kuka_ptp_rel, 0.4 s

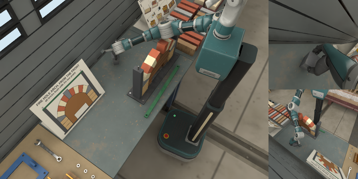R joints 58 3 -76 47 21 -82 101, 674 -38 80, 0 -1 -100, 64 -77 1, 50, tips 15 16 124, 24 80 125, 6 80 125, -10 40 60, -21 40 54. Torso joints 882. Base. Camera 106 862 1369, 21 -47 -86, -91 -42 1

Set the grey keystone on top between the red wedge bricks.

PTP_REL {A1 2.95, A2 4.69, A3 -0.62, A4 10.32, A5 3.29, A6 -6.79, A7 0.48}
GRIP(34.8)
SET_ring({ring_x 0.1, ring_y 1.2, ring_z -2.8})
SET_little({little_x -0.5, little_y 1.6, little_z -2.4})
